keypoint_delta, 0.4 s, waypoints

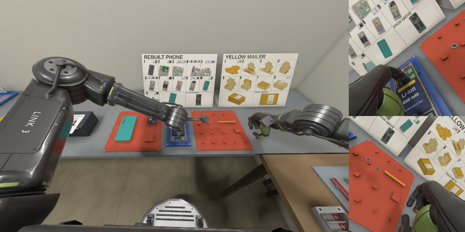R 338 416 297, -1 100 -1, -1 1 100, 7, tips 17 31 107, 18 63 108, 7 44 74, -10 40 66, -22 39 60. L 17 467 358, 0 100 1, 2 1 -100, 68, tips 17 -5 125, 23 -88 126, 7 -88 125, -10 -42 57, -22 -41 52. Base. Camera 491, 0 73 69, 100 0 0

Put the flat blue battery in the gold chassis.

R500500500500500505500500496t500500500i500500500m500500500r500500500l500500500 L500500500500500491500500509t500505500i500494500m500495500r500500500l500500500 B500500500
